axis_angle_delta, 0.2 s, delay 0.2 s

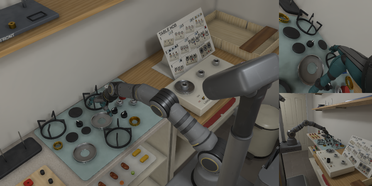R 676 39 84, 1 0 -100, 99 17 1, 81, tips 13 -29 92, 18 107 92, 4 108 93. Base. Camera -228 668 1159, 53 -53 -66, -72 -69 -3

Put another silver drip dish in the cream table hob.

position: -0.1 0.0 -6.6; rotation: 0.20 -0.89 -0.41 0.1; thumb: 0.0 0.0 0.0; index: 0.0 0.0 -0.1; middle: 0.0 0.0 0.0
base: 0.0 0.0 0.0
